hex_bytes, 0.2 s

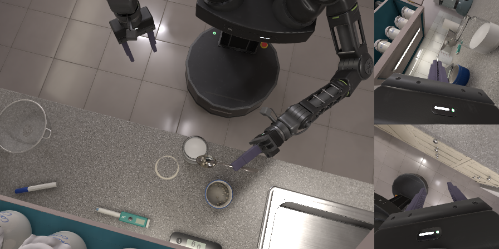R -138 809 416, 7 98 -16, -90 0 -43, 66. L 148 836 64, -79 -12 -60, -17 98 4, 2. Camera 968, 0 98 22, 100 0 0

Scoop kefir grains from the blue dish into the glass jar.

80080080080080080066F9668497E176888586AFFF
